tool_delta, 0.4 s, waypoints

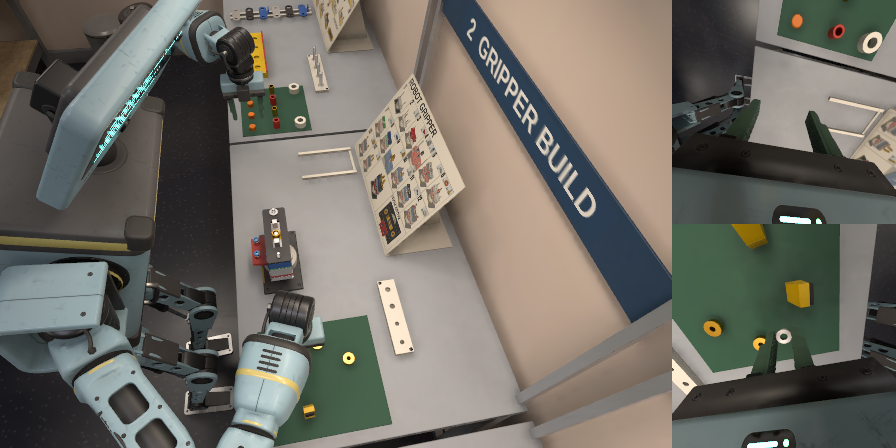R -56 917 298, 0 100 -1, -98 0 -17, 21. L -226 801 938, 1 100 0, 98 -1 18, 64. Base. Camera 971, 2 82 57, 100 -3 0

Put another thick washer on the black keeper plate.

R397508405499499500480 L500500500 B500500500
